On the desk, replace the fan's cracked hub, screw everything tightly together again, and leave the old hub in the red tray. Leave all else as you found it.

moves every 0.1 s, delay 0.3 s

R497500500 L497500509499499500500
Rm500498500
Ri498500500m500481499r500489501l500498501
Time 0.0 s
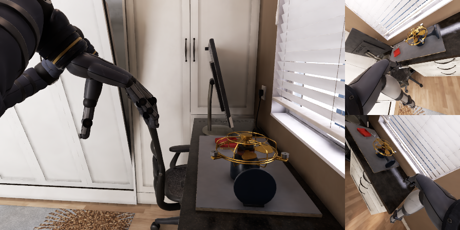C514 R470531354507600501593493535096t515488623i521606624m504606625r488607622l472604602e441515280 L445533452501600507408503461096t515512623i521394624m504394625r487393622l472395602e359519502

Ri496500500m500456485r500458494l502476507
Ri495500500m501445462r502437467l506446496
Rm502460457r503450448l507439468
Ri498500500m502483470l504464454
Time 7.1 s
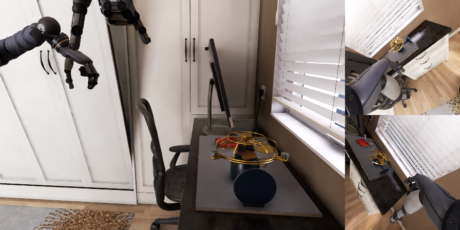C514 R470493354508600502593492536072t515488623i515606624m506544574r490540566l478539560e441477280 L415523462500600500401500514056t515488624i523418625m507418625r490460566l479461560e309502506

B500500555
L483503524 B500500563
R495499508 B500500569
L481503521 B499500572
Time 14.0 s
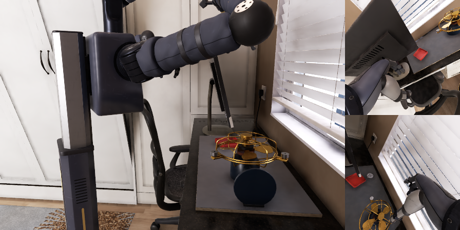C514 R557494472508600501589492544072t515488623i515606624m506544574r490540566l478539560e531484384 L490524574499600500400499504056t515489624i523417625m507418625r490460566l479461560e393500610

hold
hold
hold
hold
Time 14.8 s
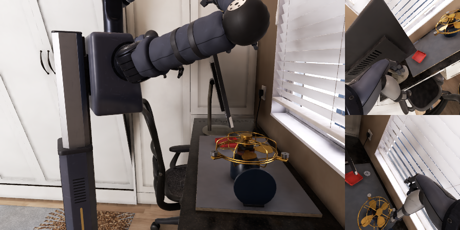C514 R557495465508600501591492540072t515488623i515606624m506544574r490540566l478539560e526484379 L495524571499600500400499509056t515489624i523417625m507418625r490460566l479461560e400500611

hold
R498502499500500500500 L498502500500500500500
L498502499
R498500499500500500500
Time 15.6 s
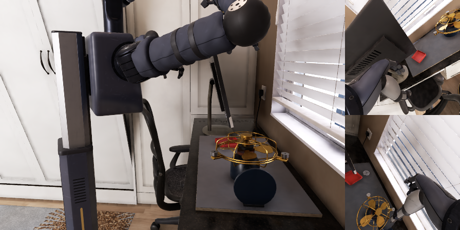C514 R557495465509600500591492540072t515488623i515606624m506544574r490540566l478539560e526484379 L495525570499600501400499509056t515489624i523417625m507418625r490460566l479461560e400500611

R499517506500511503500t500512501i500488501
R500525508501516503500t500513501i500489500
R501533511501521503500i500494499
R502539512501525503500i500491499e522503534
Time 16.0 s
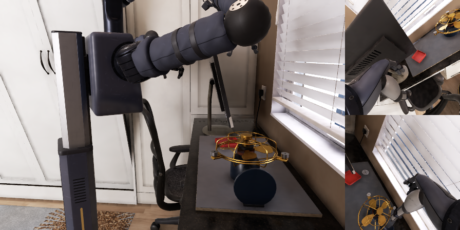C514 R557499466506600499595494531059t515495624i515596627m506544574r490540566l478539560e528484381 L495525570499600501400499509056t515489624i523417625m507418625r490460566l479461560e400500611

R501541513501527503500t500503498i500489500e519495536
R501541513501527503500t500507499i500489500e516489537
R501540513501527501500t500510500i500488500e514485541
R501541513501527500500t500511500i500495500e513484545
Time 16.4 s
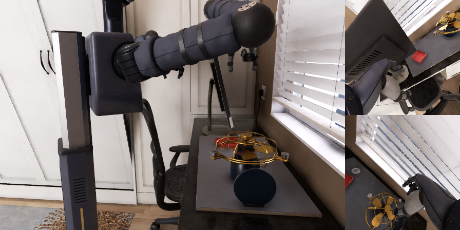C514 R559514470502600499600498500045t515504625i515586625m506544574r490540566l478539560e533484387 L495525570499600501400499509056t515489624i523417625m507418625r490460566l479461560e400500611

R502541513501527500500t500510500i500495500e513488549
R502542513500527500500t500498500i500498500e514496553
R502542512500528500500t500511498i501483497m500500499r500500498l501501499e514504554
R501542512500528500500t500502500i500499500m500500501r499500500e515517552
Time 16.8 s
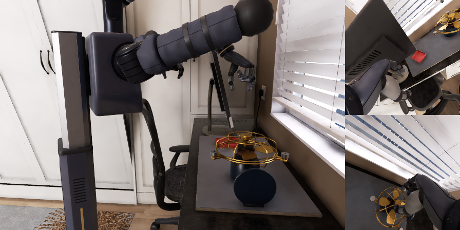C514 R560532476500600500592500461028t515515625i515574626m506544574r490540566l478539560e536477400 L495525570499600501400499509056t515489624i523417625m507418625r490460566l479461560e400500611

R501542512501527500500t500504500m500500501e515528547
R501542512501526500500r500500501l500500501e513534544
R501538511500525500500t500501500i499503500e509532542
R500534509500522500500m500500499
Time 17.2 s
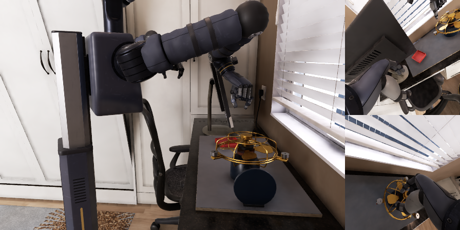C514 R562552482500600500564500423020t515521624i516569625m506543575r490540566l479540559e542479422 L495525571499600501400499509056t515489624i523417625m507418625r490460566l479461560e400500611

R500527508500518500500
R500521506500514500500
R499514504501509500500
R498509502501505500500
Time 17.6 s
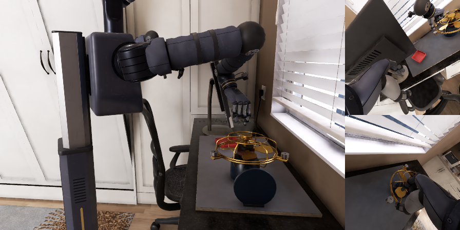C514 R563567486500600499535499406021t515522624i515572625m506544574r490540566l479539560e545489434 L495525571499600501400499509056t515489624i523417625m507418625r490460566l479461560e400500611

R498504500
hold
hold
hold
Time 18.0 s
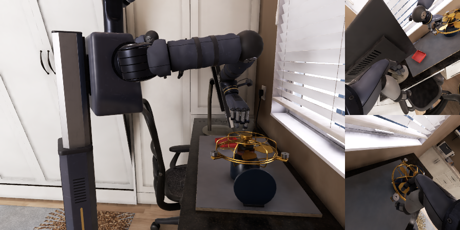C514 R564572488500600500526500403021t515522624i515572625m506544574r490540566l479539560e545493436 L495525570499600501400499509056t515489624i523417625m507418625r490460566l479461560e400500611

hold
R497501499
R496501499
hold
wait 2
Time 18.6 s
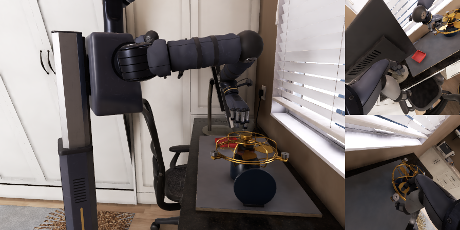C514 R564572488500600500526500404021t515522624i515572625m506544574r490540566l479539560e545493436 L495525570499600501400499509056t515489624i523417625m507418625r490460566l479461560e400500611

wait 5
R498505500
R499509500
R500514499
R500517499
R499514499
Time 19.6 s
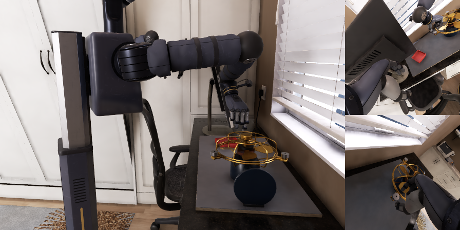C514 R564573488500600500526500404021t515522624i515572625m506544574r490540566l479539560e545494437 L495525570499600501400499509056t515489624i523417625m507418625r490460566l479461560e400500611

R498509499
hold
hold
R498500500
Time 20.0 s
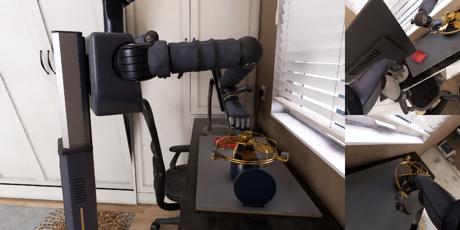C514 R564579488499600500526500404021t515522624i515572625m506544574r490540566l479539560e546497437 L495525570499600501400499509056t515489624i523417625m507418625r490460566l479461560e400500611

hold
Rt500504500i500496500
R498501499t500505500i500495500
hold
Rt500504500i500495500
R498501500500499500500t500504500i500495500
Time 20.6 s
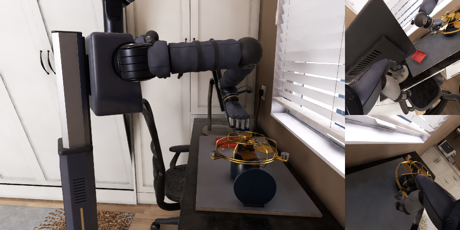C514 R564579488500600500526500404020t515523624i515571625m506543574r490540566l479539560e546498438 L495525570499600501400499509056t515489624i523417625m507418625r490460566l479461560e400500611

Rt500504500
R498500500500498500500t500502499l500500499
R498500499500494500500t501509497i502489496m500500498r500500498l500500498
R498501499500489499500t501517494i503481493m500500497r500500497l500500497e499502511
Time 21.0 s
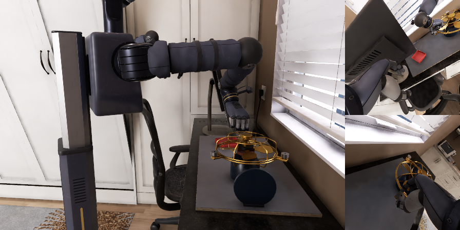C514 R564579488500600500527500404010t515529624i515565626m506543574r490540566l479539560e546498438 L495525570499600501400499509056t515489624i523417625m507418625r490460566l479461560e400500611

R498501500500482499500t501520493i503479492m500500497r500500497
R498500500500477500500t501520493m500500497r500500497l501501497
R498500500500476500500m500500497r500500497
R498500500500476500500m500500497r500500497l501501498
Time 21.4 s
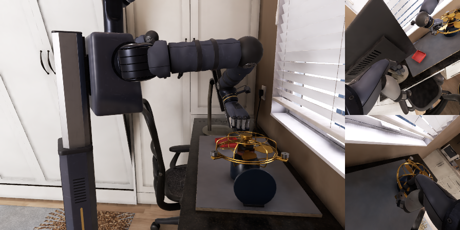C514 R564579488500600500536500407008t516530624i515563625m506544572r490540564l478540558e545496437 L495525570499600501400499509056t515489624i523417625m507418625r490460566l479461560e400500611

R498500500500475500500m500500497r500500497l500500498e500499497
R498500500500475500500
R498500500500480500500m500500497r500501497l500500498
R498500500500487500500
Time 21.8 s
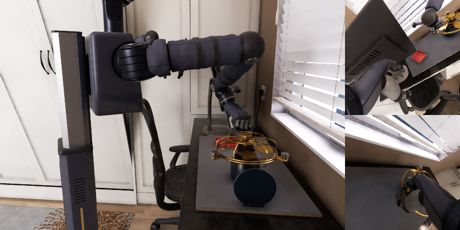C514 R564579488500600500566500425007t516531623i515563625m506544568r490540561l479541555e546494433 L495525570499600501400499509056t515489624i523417625m507418625r490460566l479461560e400500611

R498500500500493500500
Rm500501498r500501499l500501498
hold
hold
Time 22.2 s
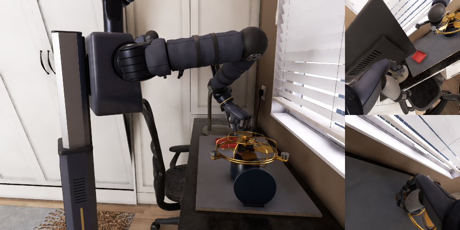C514 R564579488500600500585500448007t516531623i515563625m507544565r490541558l479541553e545491428 L495525570499600501400499509056t515489624i523417625m507418625r490460566l479461560e400500611

R498500499500490500500t501519494r499501499e500501503
R498500499500478500500
R498500500500465500500t501518494i503481493r499501499e500506477
R498501500500455500500e499513462
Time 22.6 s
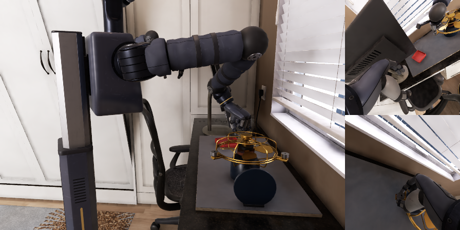C514 R564579488500600500589500455008t515531623i515563625m507545563r490542556l478542551e545490427 L495525570499600501400499509056t515489624i523417625m507418625r490460566l479461560e400500611

R498501499501450500500e495517456
R498501499500449500500t503518494i503482494r500501500e492517457
R498501499500449499500
R497501499500451500500
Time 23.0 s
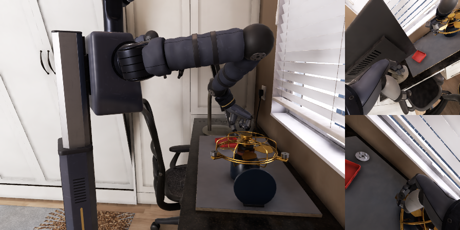C514 R564579488499600500600501507008t514531624i515563625m507545563r489542556l478542551e544491415 L495525570499600501400499509056t515489624i523417625m507418625r490460566l479461560e400500611

R497502499500460500500
R495503499500470501500
R493503499500474502500
R492503499500475501500
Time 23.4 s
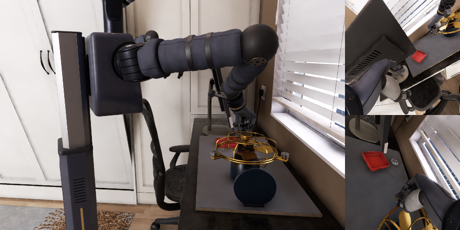C514 R564579488500600499569501572008t516531624i515563625m507545563r490543556l478542551e539494396 L495525570499600501400499509056t515489624i523417625m507418625r490460566l479461560e400501611

R494502499500478500500e508489524
R496501500500481499500e509505518
R497501500500482499500e509522510
R496501500500483499500e508537502
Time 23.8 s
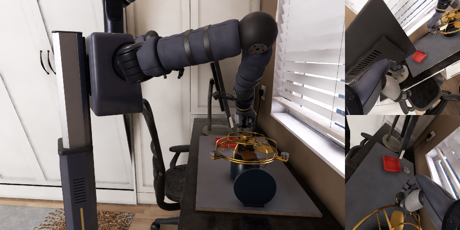C514 R564579488499600500536501593008t516531623i515563625m507545563r490543556l478542551e537487395 L495525570499600501400499509056t515489624i523417625m507418625r490460566l479461560e400501611

R497500499500482499500t499517495e508542503
R497501499499479500500
R497501499499471500500
R498501499500464500500
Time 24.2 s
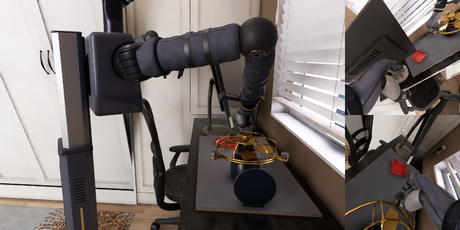C514 R565579488500600500507500600008t517531624i515563625m507545563r490543556l478542551e538494393 L495525570499600501400499509056t515489624i523417625m507418625r490460566l479461560e400500611

R498501499500457500500e517528541
R498501499500452500500
R498501499500450500500e519518562
R497501499499449500500
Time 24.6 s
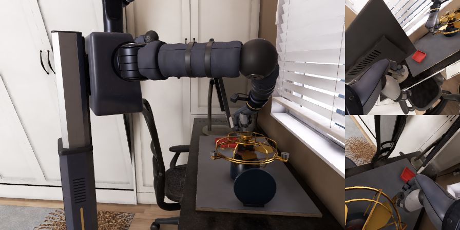C514 R564579488500600500465500594008t516531624i515563625m507545563r490543556l478542551e539503394 L495525570499600501400499509056t515489624i523417625m507418625r490460566l479461560e400500611

R494500500499448500500
R492501500499447501500e508509573
R491501500499446501500e504507572
R491501500499445500500e500508567
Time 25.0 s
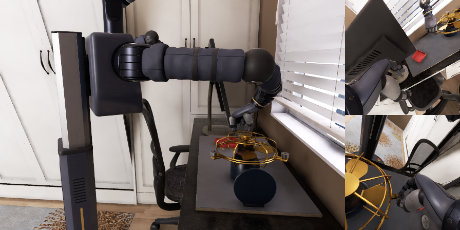C514 R564579488500600500410500544008t516531624i515563625m507545563r490543556l478542551e544507410 L495525570499600501400499509056t515489624i523417625m507418625r490460566l479461560e400501611

R491501500499446500500e497504561
R492501500499447500500
R493501500499454500500
R493501499499465499500
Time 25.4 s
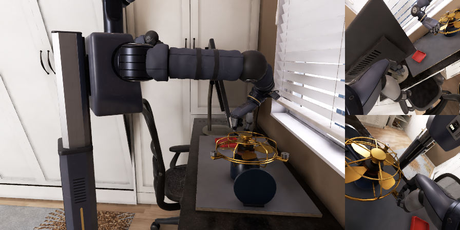C514 R564579488499600501408500461008t516531624i515563625m507545563r490543556l478542551e546506432 L495525570499600501400499509056t515489624i523417625m507418625r490460566l479461560e400500611

R494501499499478499500
hold
R494501499499496500500
hold
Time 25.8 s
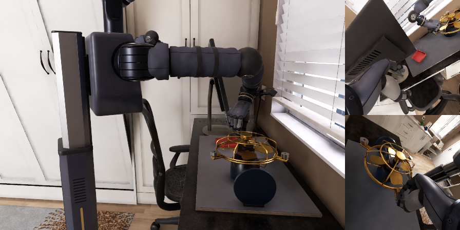C514 R564579488499600501438500422008t516531624i515563625m507545563r490543556l478542551e546505438 L495525570499600501400499509056t515489624i523417625m507418625r490460566l479461560e400500611

Rt500515495i503485495
Rt500507498i501493498
R494501499500500500500t500499500i500501500
R494501500500507500500t500498500i499502500e497509522
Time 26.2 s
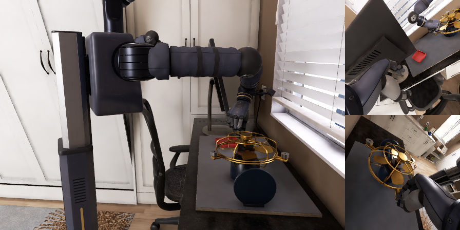C514 R564579488499600500440500420008t516531624i515563625m507545563r490543556l478542551e546505438 L495525570499600501400499509056t515489624i523417625m507418625r490460566l479461560e400500611

R493501500500517500500t500497500i500503500e497510518
R493500499500529500500t500497500i500504500e499515513
R492501499500540501500t499496500i500504500m500499504r500499502l500499501e499518505
R492501499500546501500m500500506r500498506l501498505e499517496
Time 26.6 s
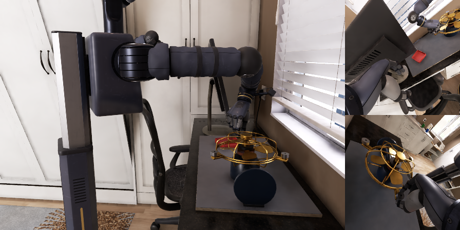C514 R564579488500600500429500430012t516528624i515566625m507545563r490543556l478542551e546505437 L495525571499600501400499509056t515489624i523417625m507418625r490460566l479461560e400500611

R492501498500548500500m500500506r500499504l500499504e500513490
R494501498500549500500t500499500m500500506r500497504l501498504e499511484
R495500499500549500500t500499500m500499505r500498504l500499504
R497500499500550500500l501500504
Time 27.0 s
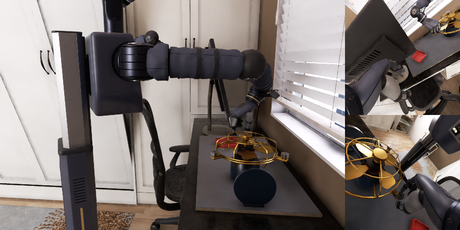C514 R564579488500600500400500492018t515524624i515570625m507544568r490541561l478540554e546507426 L495525570499600501400499509056t515489624i523417625m507418625r490460566l479461560e400500611

R498501499500550499500e496505477
R499501499500550499500m500500501r500501502
R499500498500551499500l500500501e494496480
R498500498500547499500
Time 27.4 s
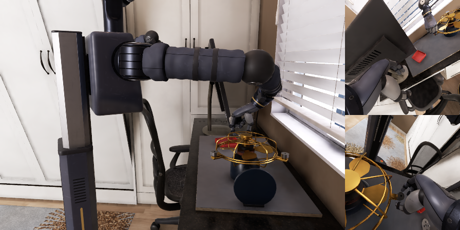C514 R564579488500600499422500563018t515524624i515570625m507543573r490539564l479539559e543507407 L495525570499600501400499509056t515489624i523417625m507418625r490460566l479461560e400501611

R498500499500542499500
R497501499499538499500e501485504
R497500499499531499500
R496500500500525500500
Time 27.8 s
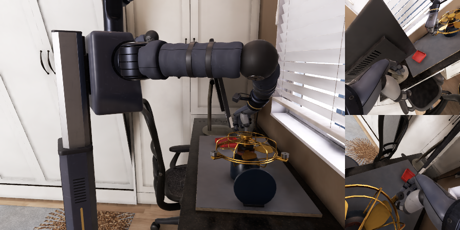C514 R564579488500600500482500598018t515524624i515570625m507543574r490540566l479539560e538501393 L495525570499600501400499509056t515489624i523417625m507418625r490460566l479461560e400500611

R495501499500523500500e507492517
R495502498499523500500e508503517
R495503499499525500500e507516510
R496503499499529500500e507526507
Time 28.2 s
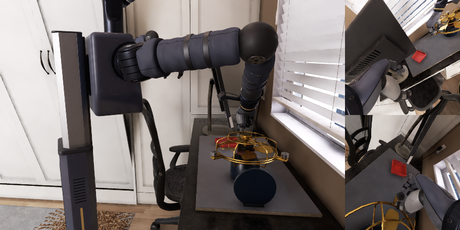C514 R564579488499600500519500598018t515524624i515570625m507543574r490540566l479539560e537493392 L495525571499600501400499509056t515489624i523417625m507418625r490460566l479461560e400500611

R498502500500530500500e508528511
R498501500500533500500
R498501500499541500500
R498501501499548499500e519510543 Le521500504
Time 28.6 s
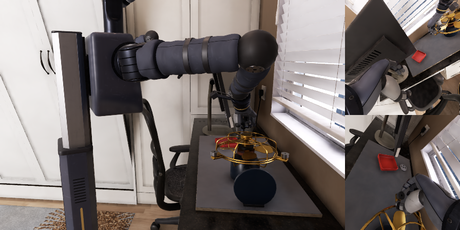C514 R564579488500600500556500583018t515524624i515570625m507543574r490540566l479539560e537498390 L495525570499600501400499509056t515489624i523417625m507418625r490460566l479461560e400501611

R497502501500551499500
R498501500500551500500e517511555
R498502499499551501500
R498501500499551500500e511512557
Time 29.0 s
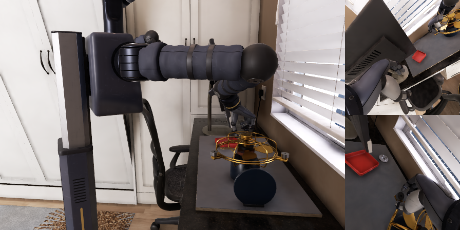C514 R565579488500600501594500533018t515524624i515570625m507543574r490540566l479539560e540505397 L495525570499600501400499509056t515489624i523417625m507418625r490460566l479461560e400501611

R497502500499551500500
R497501501499551501500e504509551
R496501500499550502500e502493552
R497500500499546501500e501481548
